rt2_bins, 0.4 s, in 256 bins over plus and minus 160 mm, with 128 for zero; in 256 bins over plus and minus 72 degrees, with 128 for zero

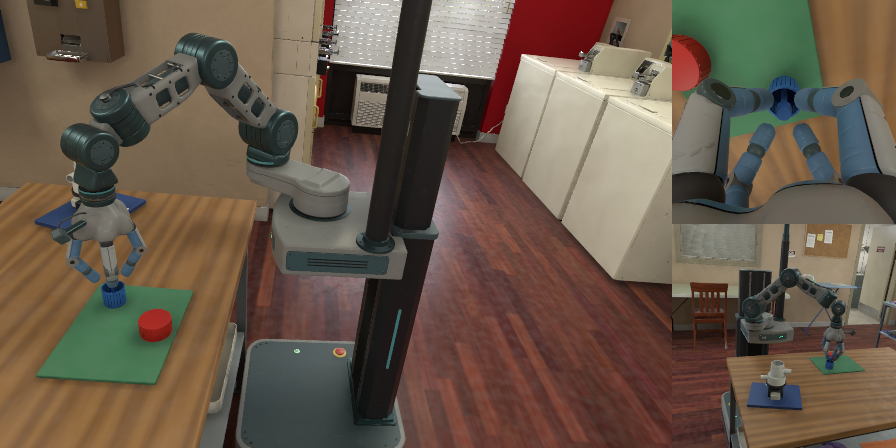R 486 270 86, 0 0 -100, 42 -91 -1, 36, tips 0 -28 157, 28 0 157, 0 27 158, -27 0 157. Base. Camera 150 1061 671, -11 -87 -49, -99 7 11

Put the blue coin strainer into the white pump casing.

0 128 128 122 127 128 128 224 128 132 128 123 128 128 128 122 128 133 128 128 128 128 128
